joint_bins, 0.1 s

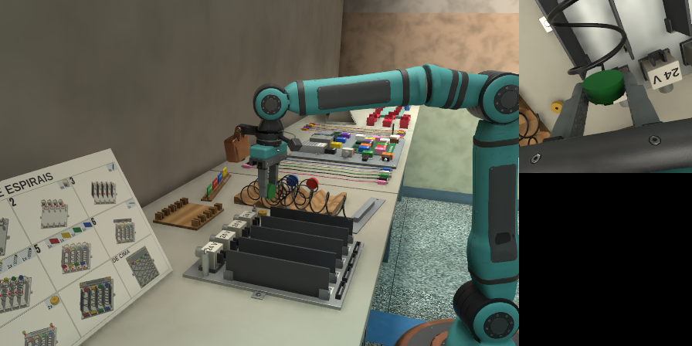R joints -9 2 95 0 83 32, 672 96 982, 0 -1 -100, 39 92 -1, 38. Base. Camera 543 1214 1348, 13 -95 -27, -99 -14 2

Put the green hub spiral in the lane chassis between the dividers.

124 131 125 128 128 123 66 128 128 128
